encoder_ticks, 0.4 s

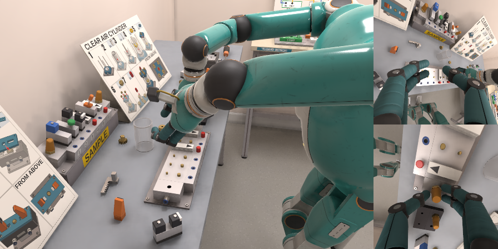R joints 91 20 -66 80 78 -94 56, 463 58 912, 2 0 -100, 94 35 2, 21, tips 0 -19 145, 12 19 147, -12 19 147. L joints 43 119 -41 115 -31 31 -87, 463 361 1087, 59 -49 -65, -2 -81 59, 26, tips 0 22 145, 12 -21 146, -12 -20 146. Torso joints 471. Base. Camera 293 911 1438, 18 -83 -53, -98 -21 0
3078,2278,1292,2958,2936,980,2685,21,0,-19,145,12,19,147,-12,19,147,2539,3405,1583,3356,1692,2402,1061,26,0,22,145,12,-21,146,-12,-20,146,471,0,0,2048

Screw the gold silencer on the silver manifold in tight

3099,2287,1261,2956,2964,1004,2128,21,0,-20,145,12,19,147,-12,18,147,2540,3405,1583,3356,1692,2402,1060,26,0,22,145,12,-20,146,-12,-21,146,471,0,0,2048
